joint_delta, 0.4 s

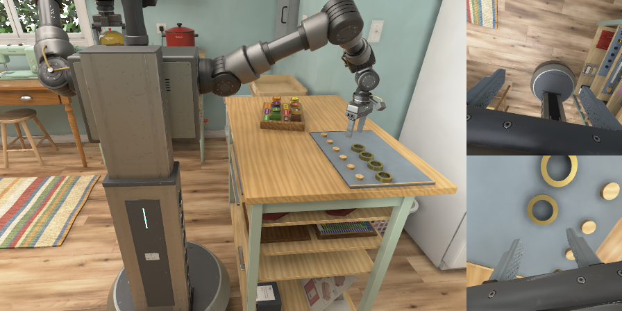R joints 25 124 -74 92 -44 29 40, 123 -771 913, 0 0 -100, -59 81 0, 64. L joints 145 15 -133 82 -77 55 142, 535 235 1181, 0 0 -100, 0 -100 0, 110. Torso joints 662. Base. Camera -893 -234 1390, 87 -5 -49, -6 -100 1

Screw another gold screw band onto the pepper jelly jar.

R506490432468552513381500 L500501500501500499500500 B500500500
